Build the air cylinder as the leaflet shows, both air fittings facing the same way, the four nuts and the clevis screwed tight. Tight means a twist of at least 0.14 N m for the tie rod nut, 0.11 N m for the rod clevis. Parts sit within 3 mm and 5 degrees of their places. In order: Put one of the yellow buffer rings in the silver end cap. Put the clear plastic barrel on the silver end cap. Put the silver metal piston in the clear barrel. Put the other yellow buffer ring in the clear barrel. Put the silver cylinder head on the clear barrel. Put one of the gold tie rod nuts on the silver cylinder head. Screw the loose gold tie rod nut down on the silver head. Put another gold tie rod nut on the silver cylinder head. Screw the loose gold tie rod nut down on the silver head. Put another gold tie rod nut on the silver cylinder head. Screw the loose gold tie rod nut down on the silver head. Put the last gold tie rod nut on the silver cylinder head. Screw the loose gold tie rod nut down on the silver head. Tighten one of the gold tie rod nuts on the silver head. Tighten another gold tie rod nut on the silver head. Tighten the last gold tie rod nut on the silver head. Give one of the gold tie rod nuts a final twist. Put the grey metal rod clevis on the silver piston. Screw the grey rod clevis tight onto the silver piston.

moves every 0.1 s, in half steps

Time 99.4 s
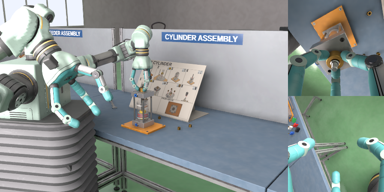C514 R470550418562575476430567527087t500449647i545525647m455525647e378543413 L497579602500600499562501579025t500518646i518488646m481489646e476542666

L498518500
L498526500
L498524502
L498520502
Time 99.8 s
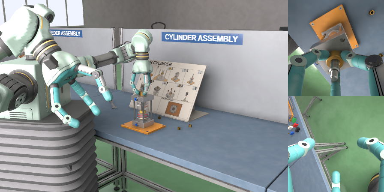C514 R470550418562575476430567527087t500449647i545525647m455525647e378543413 L497584602500600498563502578025t500518646i518488646m481489646e476545667

L498516502
L498508502
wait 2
L498500502
hold
L498502502t499486493i475511486m527513483
L498500502t500495498i491504496m510505496
L498498502t500501500i501500500m499500500
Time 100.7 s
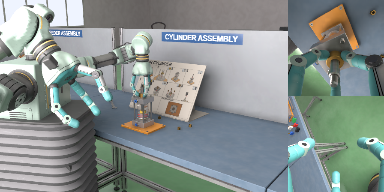C514 R470550418562575476431567527087t500449647i545525647m455525647e378543413 L497586602500600498562502578026t500519646i518489646m481489646e476547667

Lt500502500i501499500m499499500
Lt500503500i502498500m498499500
Lt500503500i502498500m498498500
L498494502i502498500
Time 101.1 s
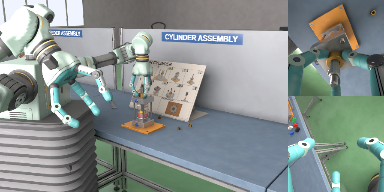C514 R470550418562575476430567527087t500449647i545525647m455525647e378543413 L497586602499600498562502578031t500521646i521487646m478487646e476547667

L498474502t500502500i501499500
L498450500t500503500i501500500m499500500
L498430500
L498426500t500503500
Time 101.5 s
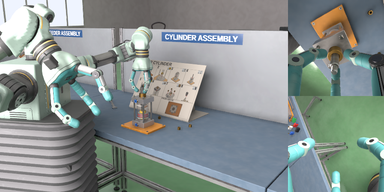C514 R470550418562575476430567527087t500449647i545525647m455525647e378543413 L497579602500600498562502578036t500525646i522486646m477486647e476543666

L496446502i501500500
hold
L498492502
hold
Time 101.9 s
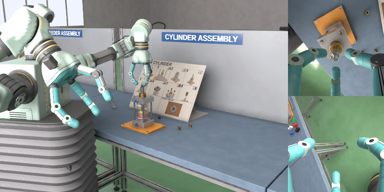C514 R470550418562575476431567527087t500449647i545525647m455525647e378543413 L497572602500600498562502578038t500527646i523486646m477486647e475538665

hold
L512474502500498500500t500497500i497502500m503502500
L534456501500494500500m504503500
L576464496500490500500t500496500i497502500
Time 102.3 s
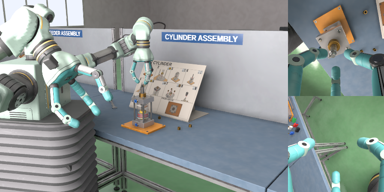C514 R470550418562575476430567527087t500449647i545525647m455525647e378543413 L498570602499600498562502578035t500525646i522487646m478487647e476536664

L614494492500486500500t500496500i497502500m504502500
L636530493502482500500i497502500
L640558495502478498500i496502499m504502499
L632580497502478498500t500490496i486508493m515509493
